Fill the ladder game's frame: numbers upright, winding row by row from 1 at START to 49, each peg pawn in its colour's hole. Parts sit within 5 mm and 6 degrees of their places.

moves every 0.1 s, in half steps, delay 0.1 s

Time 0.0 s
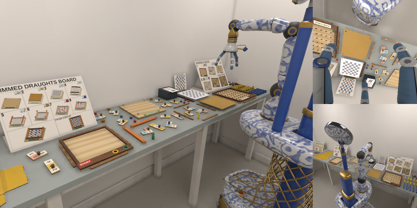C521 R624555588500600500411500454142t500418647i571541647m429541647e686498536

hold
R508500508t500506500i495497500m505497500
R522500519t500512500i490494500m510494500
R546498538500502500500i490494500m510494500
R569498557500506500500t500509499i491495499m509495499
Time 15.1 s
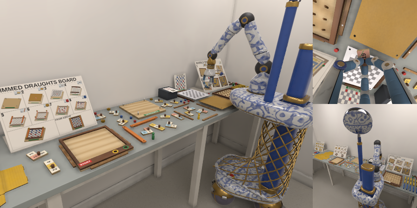C521 R608608638500600501419500441006t500489645i509505645m490506645e648483604

B485545500
B484546500
B483547499
B484547499
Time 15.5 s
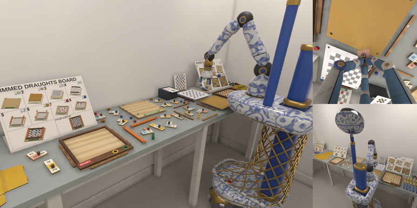C521 R598608620500600500419500441006t500489645i509505645m490506645e637483586

B484546500
B484546500
B484546500
B485545500
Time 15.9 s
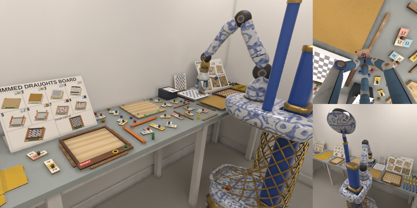C521 R587608601500600501419500441006t500489645i509505645m490506645e627483567

B485544500
B485543500
B486540500
B487539499
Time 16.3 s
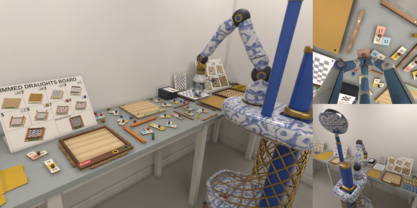C521 R577608583500600501419501441006t500489645i509505645m490506645e617483549

B488536499
B488535500
B489532500
B490529500
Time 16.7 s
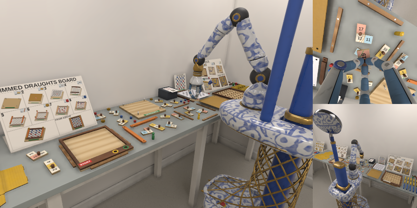C521 R569608569500600501419501441006t500489645i509505645m490506645e609483535

B491526500
B492523500
B493520500
B494517500
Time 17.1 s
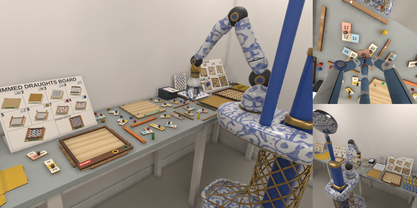C521 R563608558500600501419501441006t500489645i509505645m490506645e603483524

B496513500
B497509500
B498506500
hold
